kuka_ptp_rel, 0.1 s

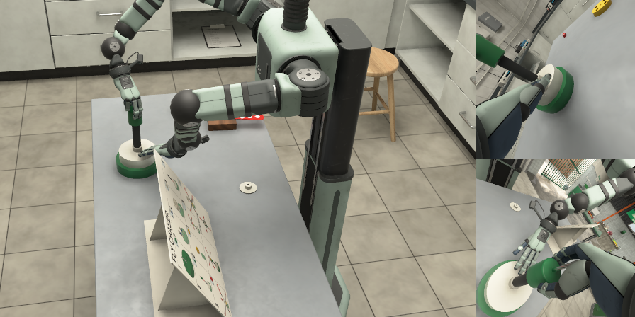R joints 119 16 3 84 -34 -49 -96, 485 -167 213, 0 1 -100, -32 95 1, 36, tips 12 12 105, 20 62 106, 5 60 105, -8 34 49. L joints 87 -2 41 97 10 37 -54, 402 -89 47, 5 -5 -100, -67 74 -7, 25, tips 47 -87 62, 23 -120 82, 4 -129 86, -15 -122 82. Torso joints 810. Base. Camera 547 1464 1292, -19 -77 -61, -98 21 4

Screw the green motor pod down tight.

R: PTP_REL {A1 2.44, A2 1.50, A3 -0.19, A4 5.50, A5 2.87, A6 8.85, A7 5.51}
R: GRIP(21.9)
L: GRIP(10.0)
